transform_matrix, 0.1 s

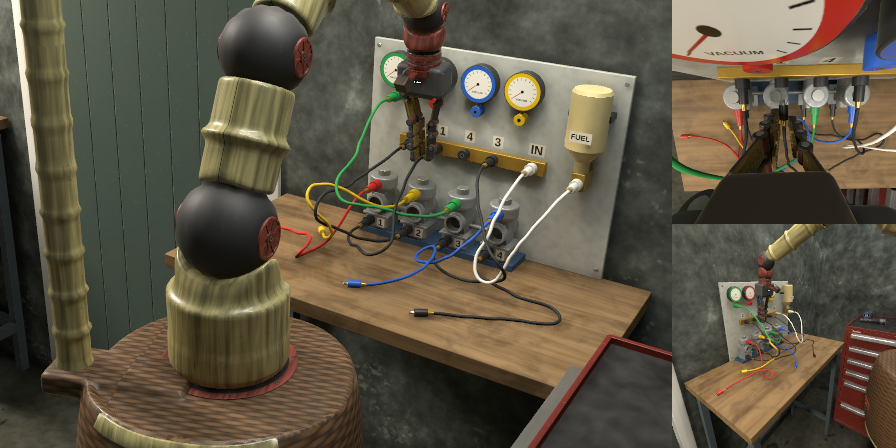R 714 -192 215, 14 -6 -99, -36 -93 0, 13. Base. Camera -915 -298 746, 91 15 -39, 18 -98 3
matrix: 0.922 -0.360 0.140 0.714 -0.355 -0.933 -0.056 -0.192 0.151 0.002 -0.989 0.215; gripper: 0.013
base: 0.000 0.000 0.000

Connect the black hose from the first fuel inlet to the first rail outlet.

matrix: 0.921 -0.361 0.144 0.720 -0.356 -0.933 -0.059 -0.195 0.155 0.003 -0.988 0.216; gripper: 0.000
